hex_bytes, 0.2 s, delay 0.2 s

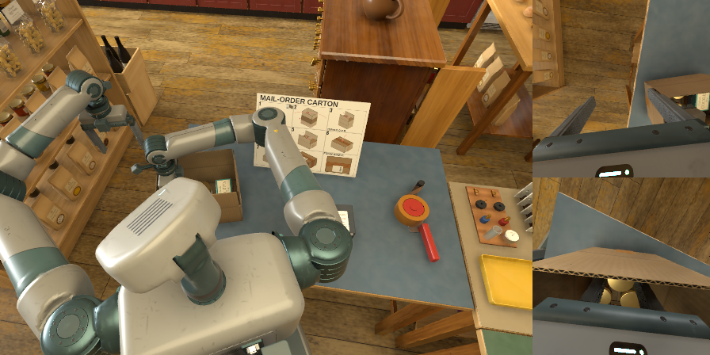R -332 945 573, 0 100 0, -12 0 99, 57. L -503 791 674, 0 100 0, 99 0 12, 122. Base. Camera 1029, -1 82 57, 100 2 0

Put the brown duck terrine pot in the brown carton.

80B800855800800800A808008008008008008000B8800800800
